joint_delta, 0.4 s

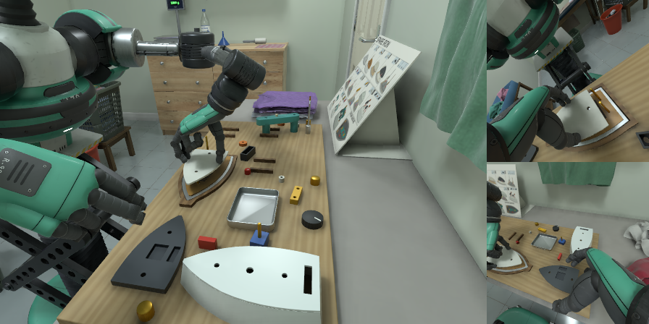R joints 100 103 -80 125 -68 58 -147, 420 -290 155, -17 57 -81, 98 1 -20, 82, tips 15 -2 124, 24 96 126, 6 95 125, -10 40 66, -22 39 60. L joints 99 13 -89 73 121 -106 -114, 444 0 71, -2 -2 -100, 100 2 -2, 65, tips 14 -8 124, 23 -87 126, 6 -89 126, -10 -43 56, -22 -42 51. Torso joints 174. Base. Camera 669 -533 364, -21 85 -48, 98 21 -4

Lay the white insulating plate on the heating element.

Rt500500500i500500500m500500500r500500500l500500500 L495501499501495504497485t503467494i499513500m500518497r500500500l500500500 B500500500
